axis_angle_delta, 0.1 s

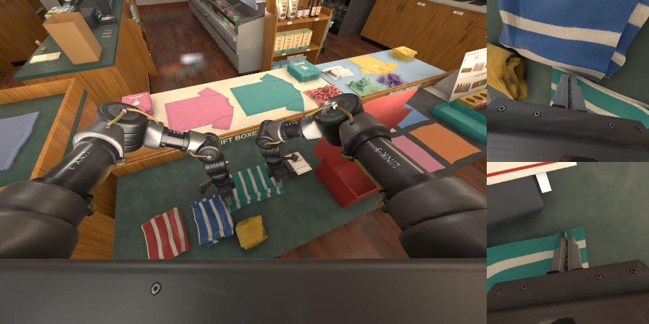R 481 -168 822, -27 -26 -93, -88 -31 35, 3. L 395 63 823, -30 -18 -94, 88 32 -34, 3. Base. Head 0 54. Camera 123 0 1502, 58 0 -81, 0 -100 0

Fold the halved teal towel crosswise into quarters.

right position: -0.2 -0.1 0.1; gripper: 3.4
left position: -0.2 -0.1 0.1; gripper: 3.4
base: 0.0 0.0 0.0
head: -0.1 -0.1
